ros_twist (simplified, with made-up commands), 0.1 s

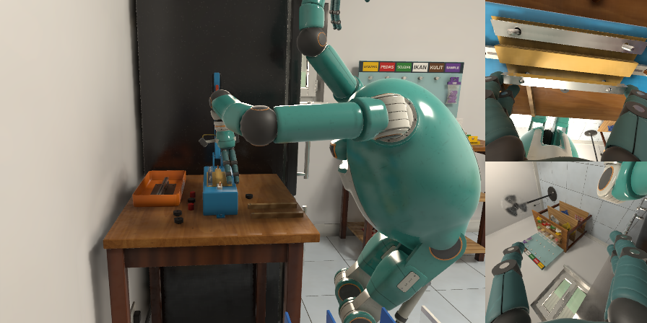R 119 -243 624, -49 -50 -71, 70 26 -66, 126, tips 0 -75 146, 12 74 147, -12 74 147. L 508 77 84, -10 -4 -99, 30 -95 1, 126, tips 0 93 134, 12 -91 135, -12 -80 141. Base. Camera 307 1211 381, 13 -97 -21, -99 -14 1

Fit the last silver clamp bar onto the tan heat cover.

right_twist: {linear: {x: 0.000, y: 0.000, z: 0.000}, angular: {x: 0.00, y: 0.00, z: 0.00}}
right_gripper: {position: 0.126}
right_thumb: {thumb_x: 0.000, thumb_y: 0.000, thumb_z: 0.000}
right_index: {index_x: 0.000, index_y: 0.000, index_z: 0.000}
right_middle: {middle_x: 0.000, middle_y: 0.000, middle_z: 0.000}
left_twist: {linear: {x: -0.001, y: 0.002, z: -0.035}, angular: {x: 0.00, y: 0.00, z: 0.00}}
left_gripper: {position: 0.126}
left_thumb: {thumb_x: 0.000, thumb_y: 0.015, thumb_z: -0.007}
left_index: {index_x: 0.000, index_y: -0.011, index_z: -0.005}
left_middle: {middle_x: 0.000, middle_y: 0.000, middle_z: 0.000}
cmd_vel: {linear: {x: 0.000, y: 0.000}, angular: {z: 0.00}}
